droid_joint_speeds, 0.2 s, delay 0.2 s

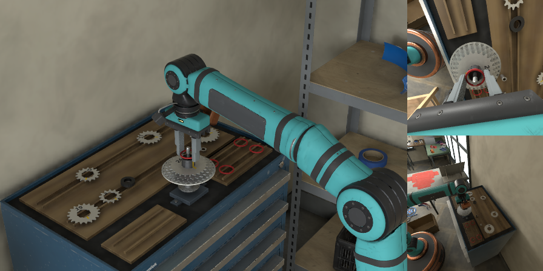R joints 30 8 76 0 95 83, 644 -343 130, 0 0 -100, 92 -40 0, 40. Camera 216 1048 1073, 23 -82 -52, -96 -26 -1

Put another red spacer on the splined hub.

[0.01, -0.01, 0.06, 0.00, -0.05, -0.01, 0.99]
